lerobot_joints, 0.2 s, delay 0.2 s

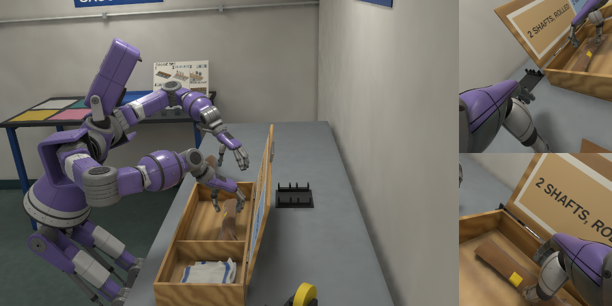R joints 127 57 -98 109 -115 57 -130, 580 -192 938, 3 4 -100, 98 18 4, 52, tips 15 13 124, 21 80 125, 4 80 126, -12 80 122. L joints 141 52 -114 108 83 -41 32, 562 132 950, 0 -9 -100, -86 50 -5, 96, tips 17 10 124, 21 -105 125, 4 -106 125, -12 -106 121. Torso joints 365. Base. Camera 745 -1437 1628, -11 92 -37, 99 9 -6
{"right_j1.pos": 127.1, "right_j2.pos": 57.2, "right_j3.pos": -97.6, "right_j4.pos": 108.5, "right_j5.pos": -115.2, "right_j6.pos": 57.1, "right_j7.pos": -129.7, "right_grip.pos": 54, "right_thumb_x.pos": 14.7, "right_thumb_y.pos": 13.4, "right_thumb_z.pos": 124.4, "right_index_x.pos": 21.1, "right_index_y.pos": 80.3, "right_index_z.pos": 125.3, "right_middle_x.pos": 3.9, "right_middle_y.pos": 80.0, "right_middle_z.pos": 125.6, "right_ring_x.pos": -12.4, "right_ring_y.pos": 80.4, "right_ring_z.pos": 121.7, "left_j1.pos": 141.3, "left_j2.pos": 51.9, "left_j3.pos": -114.5, "left_j4.pos": 107.6, "left_j5.pos": 83.3, "left_j6.pos": -40.6, "left_j7.pos": 32.0, "left_grip.pos": 100, "left_thumb_x.pos": 16.7, "left_thumb_y.pos": 10.3, "left_thumb_z.pos": 123.7, "left_index_x.pos": 20.9, "left_index_y.pos": -104.9, "left_index_z.pos": 124.5, "left_middle_x.pos": 3.9, "left_middle_y.pos": -105.7, "left_middle_z.pos": 125.3, "left_ring_x.pos": -12.3, "left_ring_y.pos": -105.7, "left_ring_z.pos": 121.4, "t1.pos": 365.0, "forward.pos": 0.0, "left.pos": 0.0, "turn_left.pos": 0.0}

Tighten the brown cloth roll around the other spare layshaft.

{"right_j1.pos": 129.6, "right_j2.pos": 57.3, "right_j3.pos": -97.2, "right_j4.pos": 108.3, "right_j5.pos": -112.4, "right_j6.pos": 58.7, "right_j7.pos": -131.1, "right_grip.pos": 54, "right_thumb_x.pos": 14.8, "right_thumb_y.pos": 13.2, "right_thumb_z.pos": 124.4, "right_index_x.pos": 21.0, "right_index_y.pos": 80.5, "right_index_z.pos": 125.3, "right_middle_x.pos": 4.0, "right_middle_y.pos": 79.3, "right_middle_z.pos": 125.5, "right_ring_x.pos": -12.4, "right_ring_y.pos": 79.9, "right_ring_z.pos": 121.7, "left_j1.pos": 143.0, "left_j2.pos": 55.8, "left_j3.pos": -114.7, "left_j4.pos": 110.7, "left_j5.pos": 81.8, "left_j6.pos": -43.4, "left_j7.pos": 34.8, "left_grip.pos": 77, "left_thumb_x.pos": 14.9, "left_thumb_y.pos": -2.8, "left_thumb_z.pos": 124.6, "left_index_x.pos": 20.8, "left_index_y.pos": -92.3, "left_index_z.pos": 125.7, "left_middle_x.pos": 3.9, "left_middle_y.pos": -91.5, "left_middle_z.pos": 125.3, "left_ring_x.pos": -12.4, "left_ring_y.pos": -89.9, "left_ring_z.pos": 121.4, "t1.pos": 365.4, "forward.pos": 0.0, "left.pos": 0.1, "turn_left.pos": 0.0}
